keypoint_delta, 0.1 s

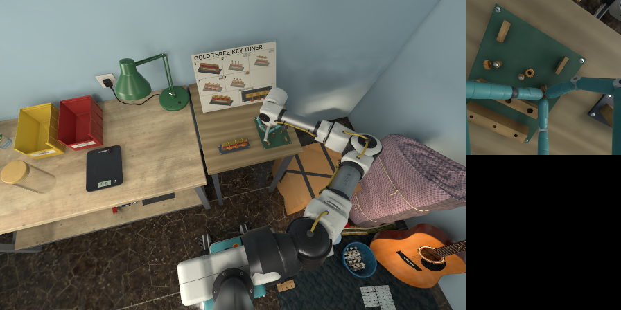R 172 1039 580, 1 100 0, -97 1 -24, 6, tips 0 -8 167, 9 5 167, -8 4 168. Base. Camera 1053, 0 91 41, 100 0 0

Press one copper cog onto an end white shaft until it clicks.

R482463494494501499505501502t500506497i492496496m508496495 B500500500
